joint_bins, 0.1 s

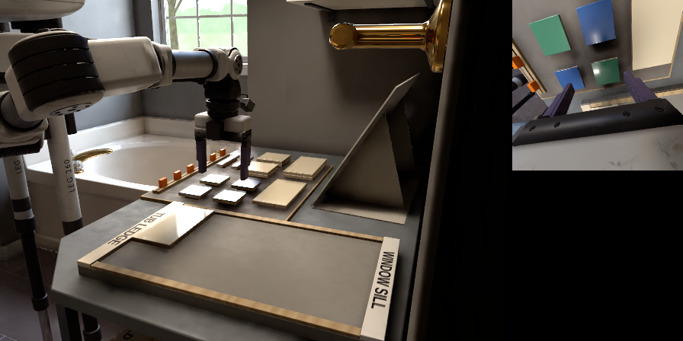R joints 18 109 -82 118 -68 88 -1, 529 289 78, -3 -1 -100, 98 22 -3, 91. Torso joints 534. Base. Camera 1070 -339 339, -56 77 -30, 81 58 0

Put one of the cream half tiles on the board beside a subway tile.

113 129 124 118 127 127 132 210 128 128 128 128
